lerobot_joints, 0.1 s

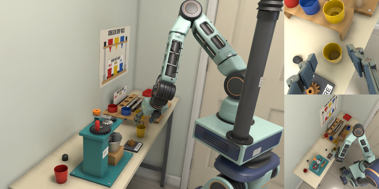R joints -7 46 53 141 -104 71 -22, 368 200 94, 62 -17 -77, -26 -97 0, 66. Torso joints 365. Camera -479 879 621, 74 -57 -34, -59 -81 7
{"j1.pos": -7.2, "j2.pos": 45.6, "j3.pos": 53.4, "j4.pos": 141.2, "j5.pos": -103.6, "j6.pos": 71.1, "j7.pos": -22.0, "grip.pos": 48, "t1.pos": 365.5}

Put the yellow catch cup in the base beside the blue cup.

{"j1.pos": -7.1, "j2.pos": 45.9, "j3.pos": 53.1, "j4.pos": 141.2, "j5.pos": -104.1, "j6.pos": 71.0, "j7.pos": -21.9, "grip.pos": 48, "t1.pos": 365.4}
